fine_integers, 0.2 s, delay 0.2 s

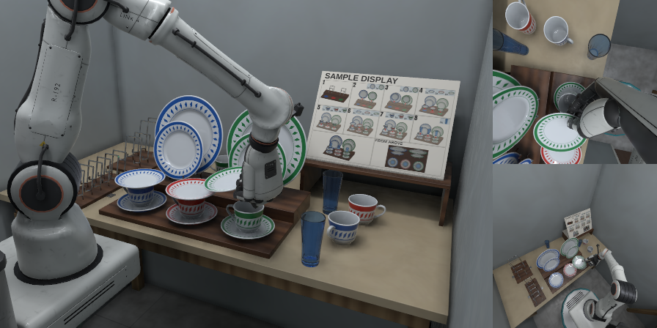R 465 -232 921, 45 74 -50, -15 -49 -86, 0, tips 21 57 176, 36 73 178, 10 76 177, -14 61 80, -32 60 72. Base. Camera -470 -672 1367, 85 40 -35, 43 -90 1
46458,-23188,92061,-20793,4393,-4043,0,2117,5739,17622,3581,7336,17787,1047,7638,17720,-1417,6101,7970,-3152,5980,7185,0,0,0

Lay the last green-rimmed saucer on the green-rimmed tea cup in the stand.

44522,-27913,89902,-19173,6685,-4371,0,2917,9478,15896,2838,5497,16925,782,6014,16896,-1456,6054,7995,-3077,5930,7209,2,-1,0
